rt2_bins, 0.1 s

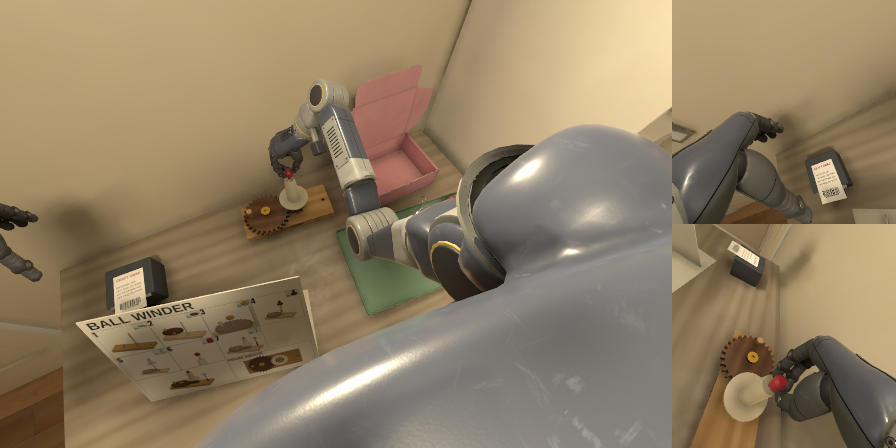R 556 -187 209, -1 0 -100, 48 88 0, 5, tips 11 37 123, 25 62 126, 6 52 122, -10 43 56, -22 42 50. L 508 289 390, 0 0 -100, -100 0 0, 96, tips 15 12 123, 21 -106 124, 4 -106 125, -13 -107 122, -28 -104 102. Base. Head -33 62. Camera 88 -34 795, 39 -26 -88, -55 -84 0

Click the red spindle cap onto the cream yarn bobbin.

0 128 128 132 128 128 128 255 128 128 128 128 128 128 128 128 128 128 128 128 128 128 128 128 128 128 128 128 128 0 128 128 128 128 128 128 128 128 128 128 128 128 128 128 128 128 128 128 128 128
